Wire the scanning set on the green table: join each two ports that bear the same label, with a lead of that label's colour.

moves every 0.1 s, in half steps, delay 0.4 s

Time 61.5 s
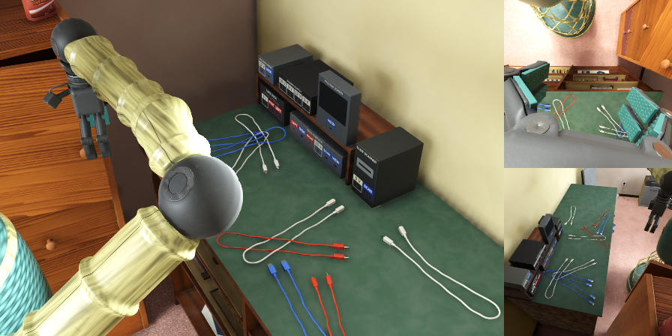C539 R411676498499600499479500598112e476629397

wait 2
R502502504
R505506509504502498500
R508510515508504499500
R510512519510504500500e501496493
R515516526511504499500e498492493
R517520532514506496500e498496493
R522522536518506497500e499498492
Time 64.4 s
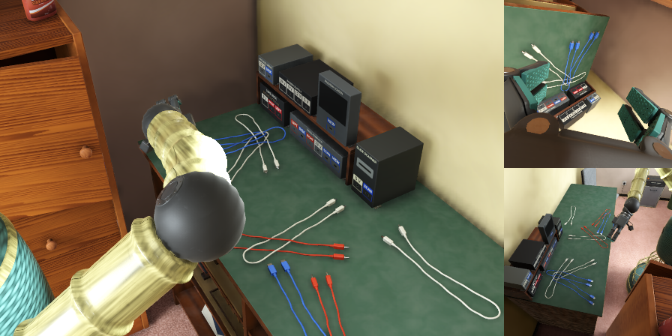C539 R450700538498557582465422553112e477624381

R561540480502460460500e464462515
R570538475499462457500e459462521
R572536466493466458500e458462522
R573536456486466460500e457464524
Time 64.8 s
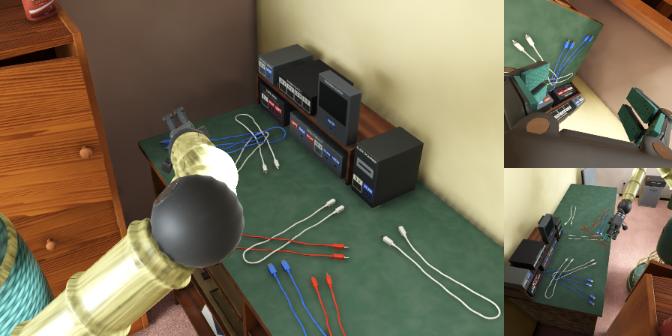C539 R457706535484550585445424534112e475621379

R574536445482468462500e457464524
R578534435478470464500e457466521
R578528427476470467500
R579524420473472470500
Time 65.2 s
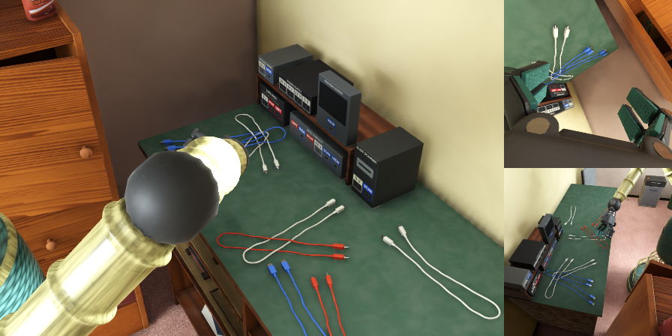C539 R471713528478557579420443518112e469616381

R580518416470476470500
R579510415469480472500e461474519
R574502414468482476500
R572496414470484480500
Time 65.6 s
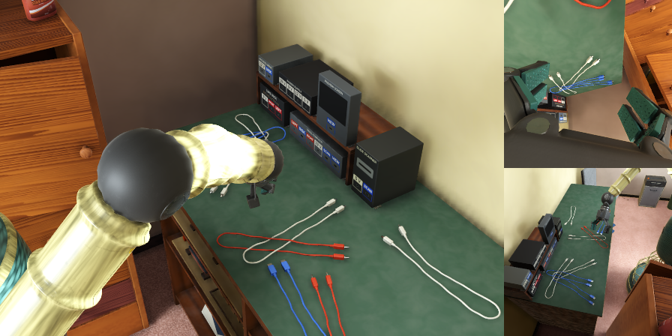C539 R491721510478577561404471502112e460608386

R563492417470488483500
R558486424472490484500e470486514
R550484430474492484500e475488511
R545484436477494486500
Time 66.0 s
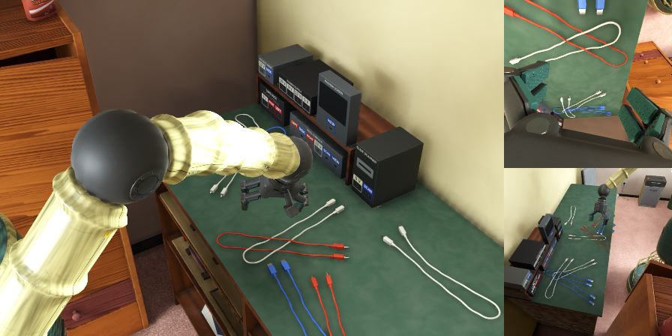C539 R506722493485590541401487493112e454604388

R536484447481494489500
R528486461484496492500
R521488471488498495500
R513492482493500496500
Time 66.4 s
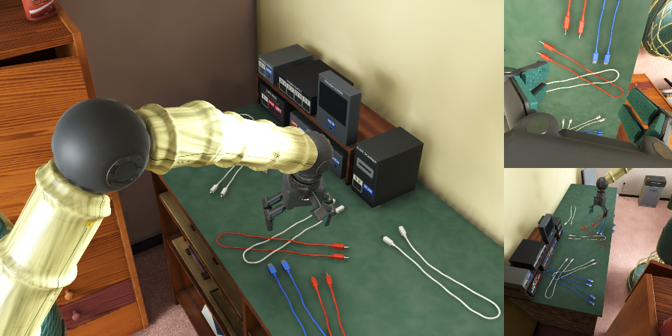C539 R518719475493597522401496487112e449601389

R506496489
R500498497498500499500
hold
hold
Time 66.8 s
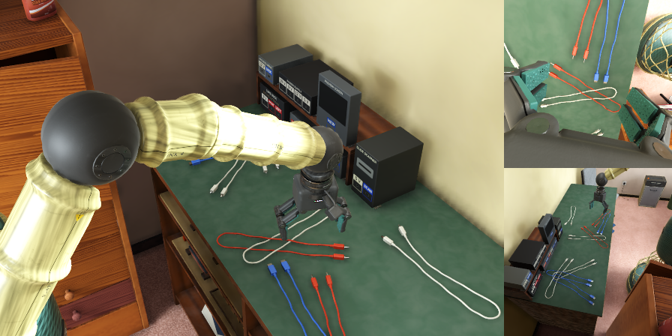C539 R524716467498599511401500484112e445600391

hold
R501500498
R500500497 B500500502
R500500497 B501500504
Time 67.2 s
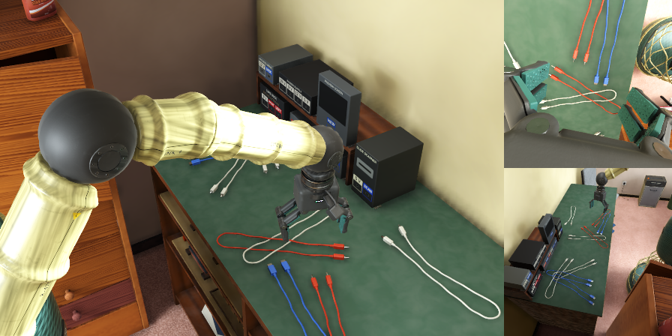C539 R525715466499599510401500484112e444599391

R498500496 B501500505
R502500491499502502500 B501500507
R500500487 B501500508
R502500486500502500500 B501500509
R503500481500504500500 B502500511
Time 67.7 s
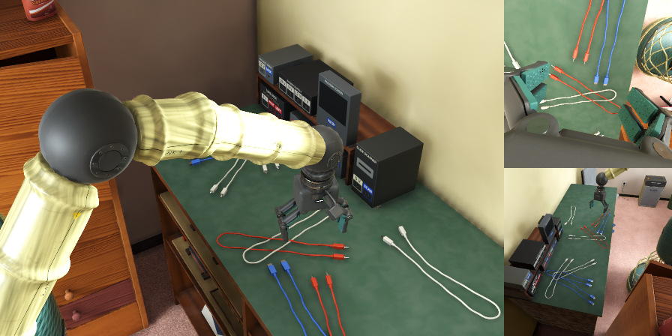C539 R524715466499599510401500484112e445599392

R502498478500504500500 B502500513
R505500475500504500500 B502500514
R504500470500504500500 B503500515
R507498467500504500500 B503500516
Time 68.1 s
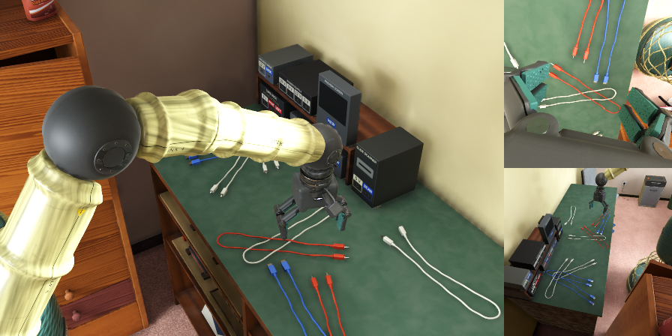C539 R524715468498599510401500483112e445599393

R509500464498506499500 B503500517
R506500461498506499500 B503500518
R505498460500506500500 B503500519
R509500455500508500500 B503500520
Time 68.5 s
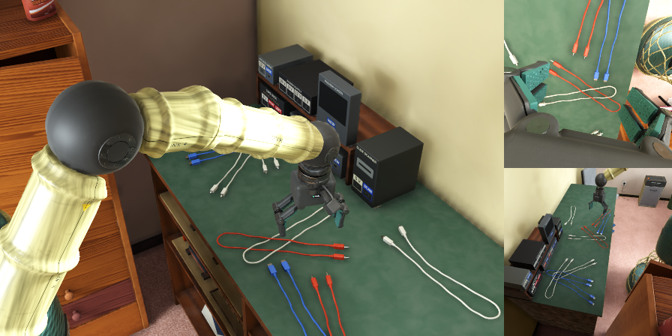C539 R523715470498599510402500482112e447597394

R510500454500508500500 B503500521
R510498454500508500500 B504500522
R510500451500508500500 B504500522
R512502448500508500500 B504500523
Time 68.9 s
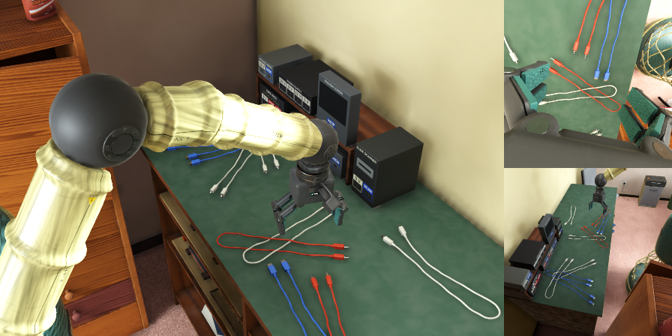C539 R523715471498599510402500481112e448595394

R511500446499508502500 B504500524
R512498445499508502500 B504500524
R510500444498510499500 B504500523
R512500442498510499500 B504500524
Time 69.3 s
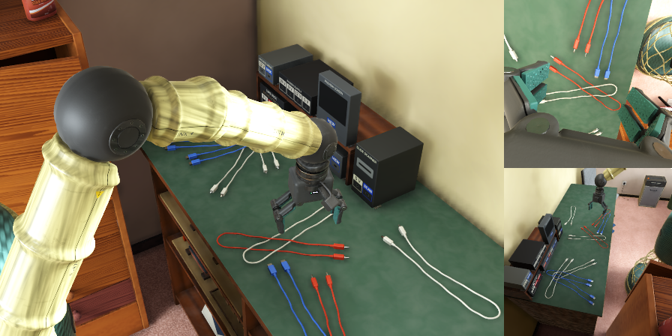C539 R522715472498599510402500480112e450593395

R513498443500508500500 B504500524
R513500443500508500500e492490472 B504500524
R513500441500510500500 B504500524
R512500442498510499500 B504500524
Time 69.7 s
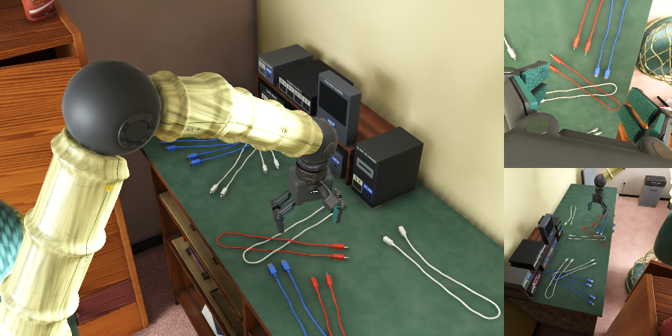C539 R522715473498599510402500480112e452591395

R512498445498508499500 B503500523
R513500443499508502500 B503500523
R513500443499510502500 B504500522
R513500446500510500500 B504500522
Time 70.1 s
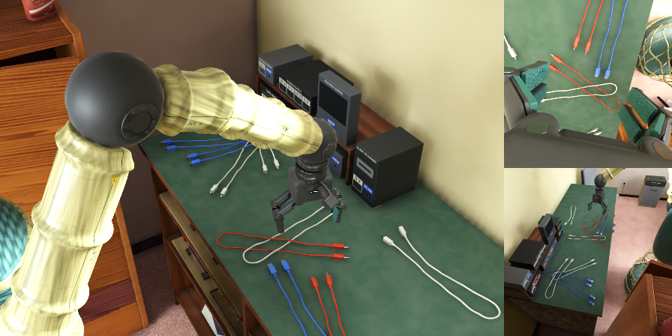C539 R522715473498599510402500480112e454589396

R512500448500508500500 B503500521
R509498448498508499500 B503500520
R511498449498508499500 B503500519
R513500453500508500500 B503500518
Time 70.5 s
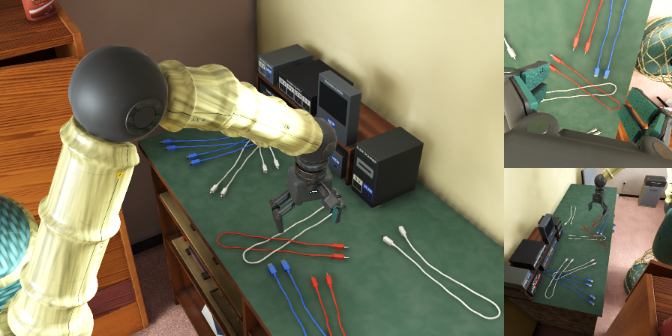C539 R522715473498599510402500480112e455587397

R511502455499508502500 B503500517
R510500456500508500500 B503500516
R508498460498506499500 B503500515
R508498462498506499500 B502500514
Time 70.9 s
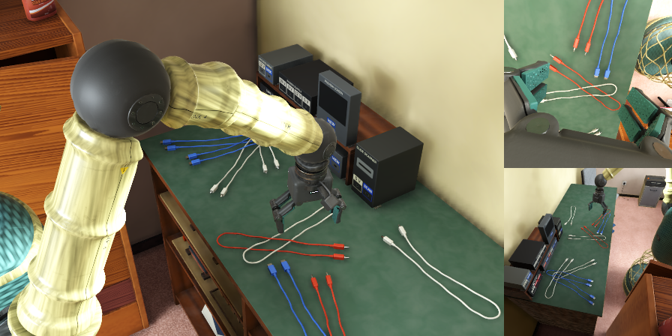C539 R522715473498599510402500480112e457585396

R508500465500506500500e493496486 B502500512
R508500465500506500500 B502500510
R507500470 B502500509
R505500475499504502500 B501500508
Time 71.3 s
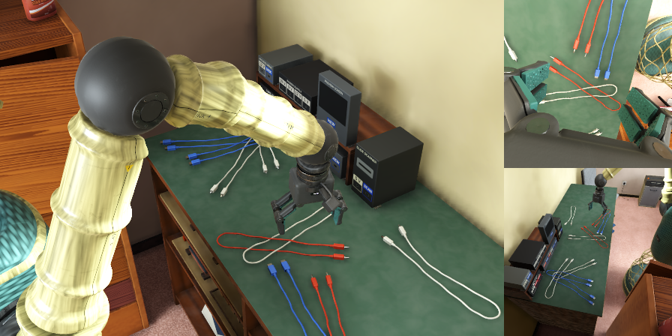C539 R523715472498599510402500480112e457585396

R505500481499504502500 B501500507
R504500483498504499500 B501500505
R504498485 B500500503
R503498487500502500500
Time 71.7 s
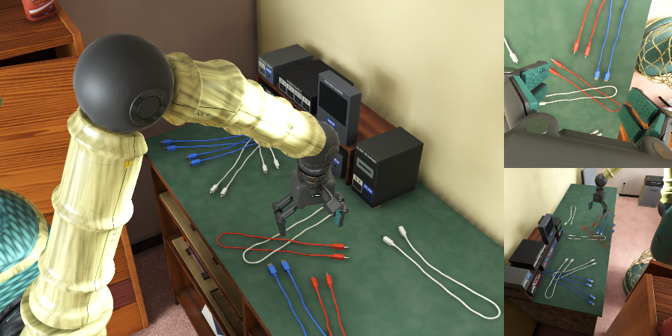C539 R523715470498599510402500481112e457584396

R502498488
R502500494
R501500498
R500500497
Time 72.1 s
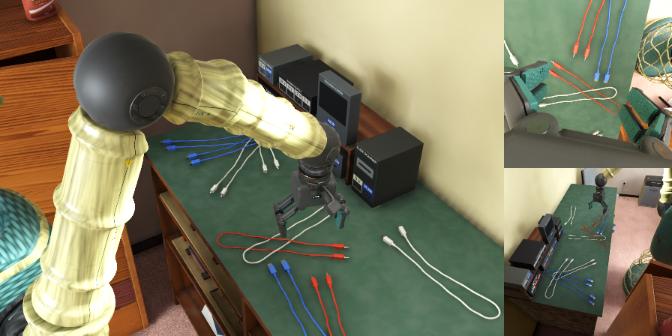C539 R524715469498600510402500482112e457583396

hold
hold
hold
R504522495500500500491
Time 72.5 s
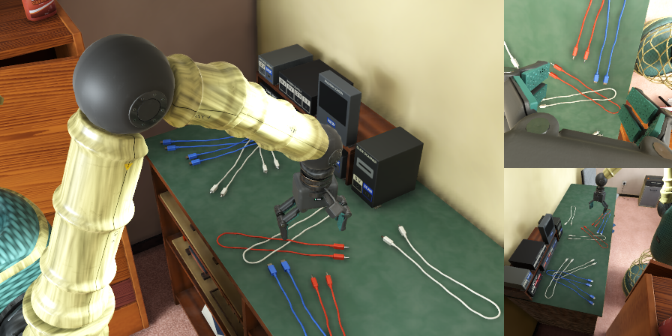C539 R524715467498599510402500483112e457583395

R507546488500500500460
R514574483502502501460
R515590479503502500465
R515592479503502500500
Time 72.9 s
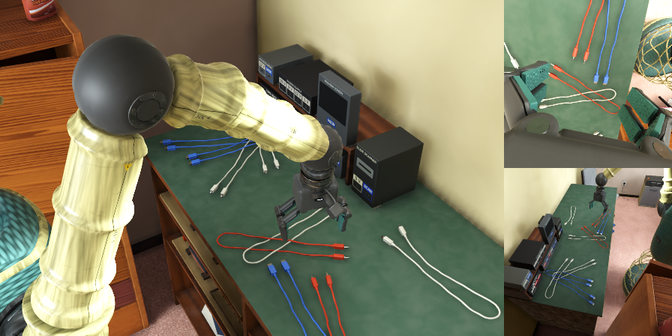C539 R524716467498599510402500483112e459584395

R514582480503502500500
R510562485
R506542489
R501518496
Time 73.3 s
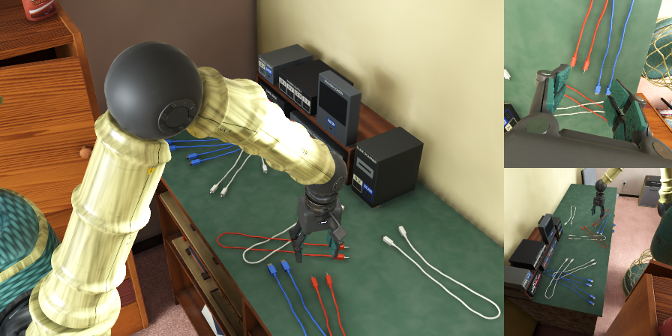C539 R527730463498599511401500484065e467588397

R498504499
hold
hold
hold
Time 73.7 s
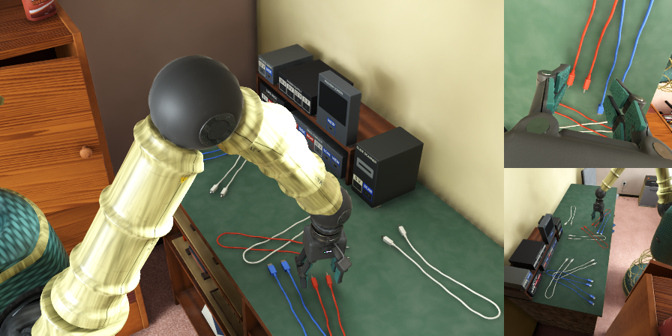C539 R529746460498599512401500484066e478594400

hold
R499498502
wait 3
R497518500500500500460
R494536501500502500460
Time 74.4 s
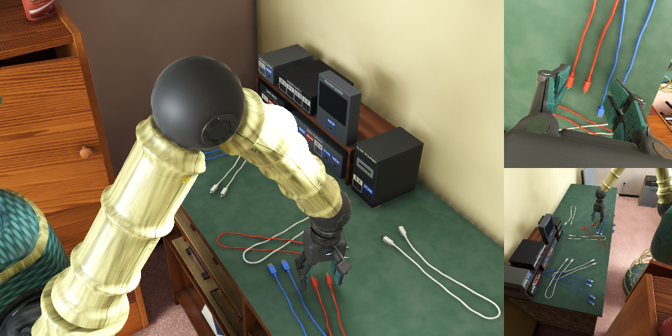C539 R529746460498599512401500484066e478593400

R496544502500502500460
R497538500500500500477
R497528500
R498520499
hold
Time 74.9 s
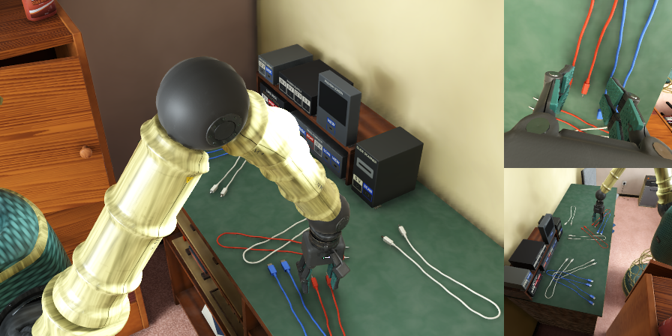C539 R529750460498599512401500485042e480595402

R500506500
hold
hold
R500506500502502501490
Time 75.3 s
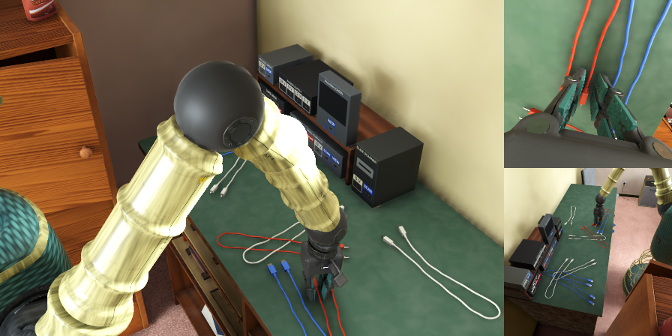C539 R528756460498599512401500485020e484598405

R500506500502502501490
R500506500500500500486
hold
hold
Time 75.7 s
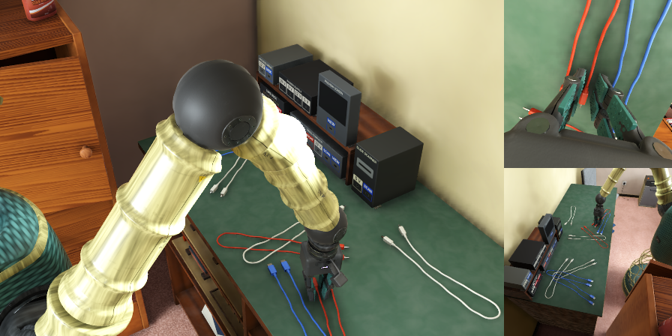C539 R528756460498599512401500485014e484598405

hold
hold
hold
R500482500
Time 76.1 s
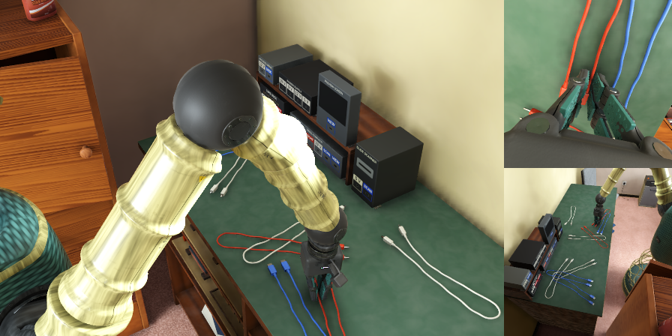C539 R528756460498599512401500485010e484598405

R500458500
R497434500e458470475
R497426500e452468473
R500438500e461474475
R500458500
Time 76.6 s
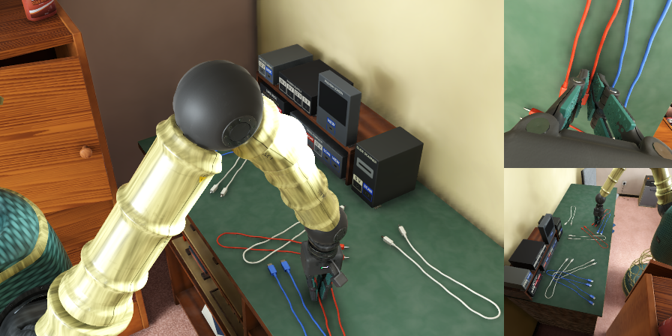C539 R529755460498599512401500485010e483597404

R500480500
R499494502
hold
R500500500
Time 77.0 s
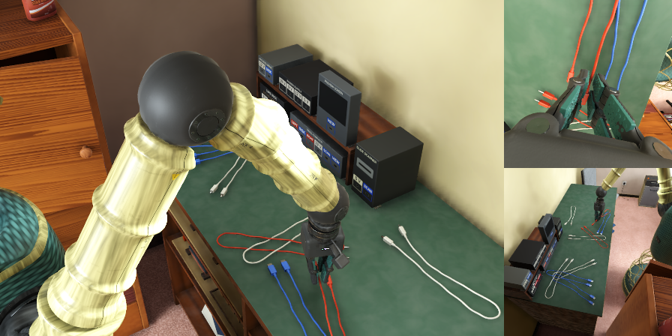C539 R528740460498599512401500486010e473590398

hold
hold
hold
B500500503
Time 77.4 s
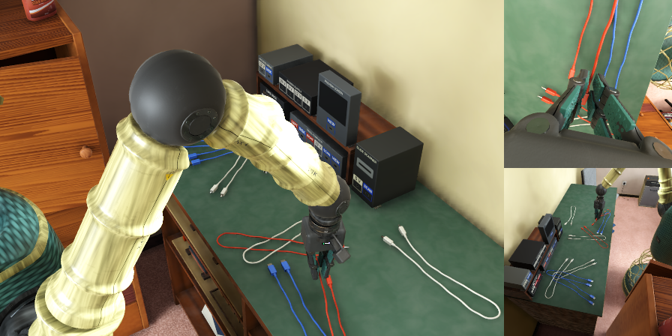C539 R528738460498599512401500485010e472590397

B500500512
B500500524
R499500504 B500500537
B500500548
R497500503 B500500557
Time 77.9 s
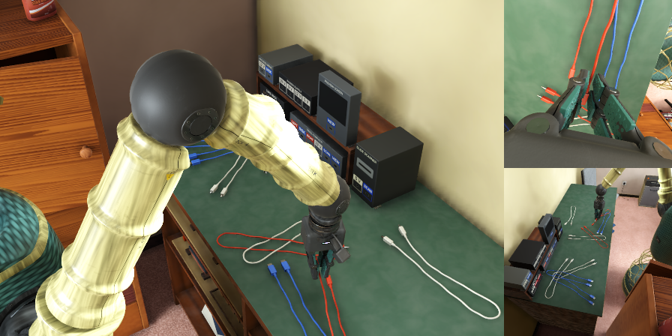C539 R528738461498599512401500485010e472590398

B500500564
B500500570
B500500573
R499498502 B500500575
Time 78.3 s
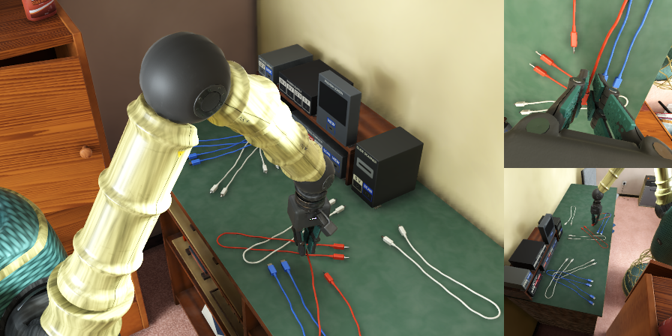C539 R521738482497599511404500473010e473590410

B500500574
B500500570
R498500499 B500500564
B500500557
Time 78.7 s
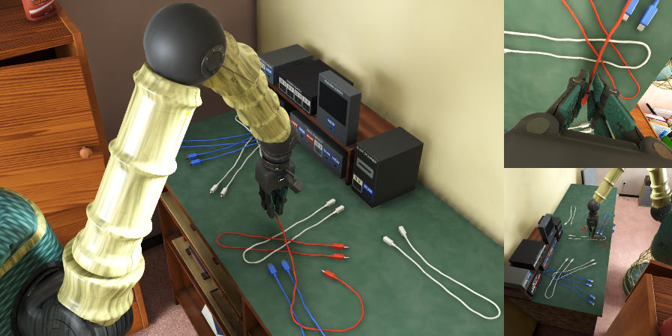C539 R499738519494599510414500450010e470590440

B500500548
B500500536
R501498498502500501500 B500500524
R503498497 B500500512
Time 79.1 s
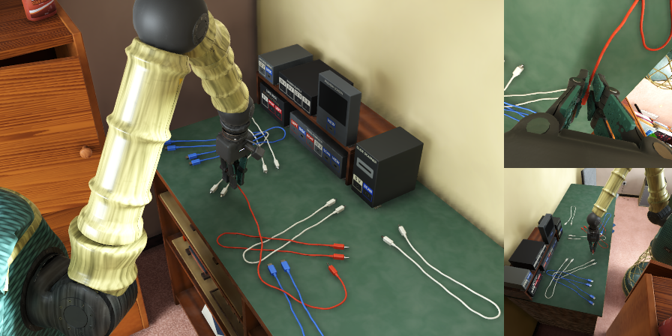C539 R477738542492599509424500435010e464590457

R503500497
R501500498
hold
hold
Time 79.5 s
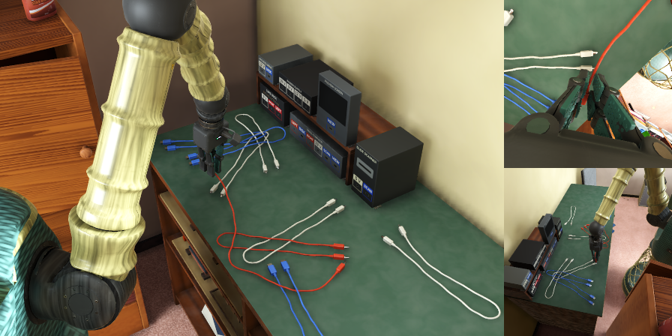C539 R464738553491599508431500428010e458590468

hold
hold
hold
R505486519500504500500
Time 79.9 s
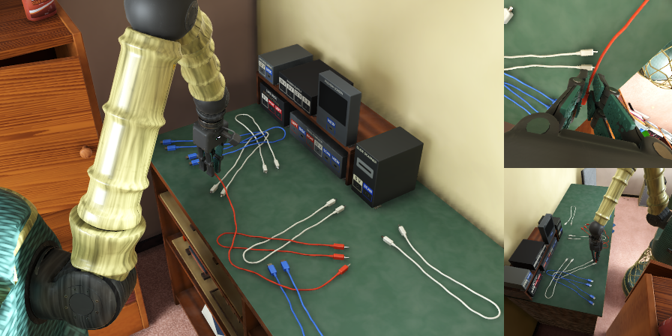C539 R464738552491599509431500428010e459590468

R510474542500510500500
R516468565500528500500
R522468583500544500500
R524474590500554500500
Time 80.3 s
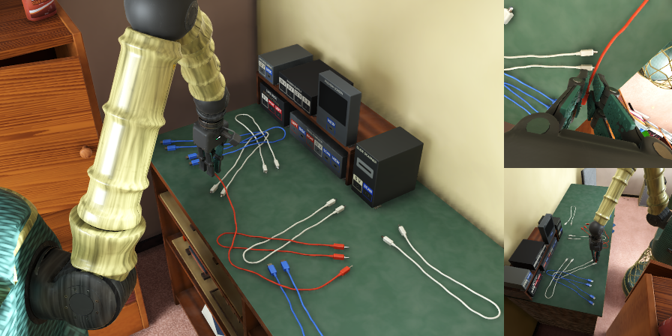C539 R464738553491599509431500428010e459590468

R524484590500560500500
R524496587501564498500
R522506583501564498500
R520512582503564500500
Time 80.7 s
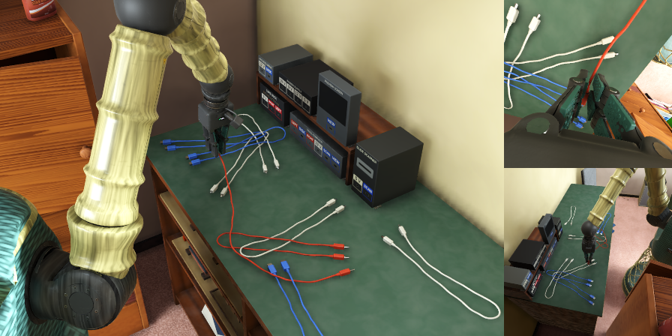C539 R469730571494599510412499453010e450592478

R520518579503566500500
R523522576501566498500
R523526576501566498500e433562584
R523528576501566498500e438570584
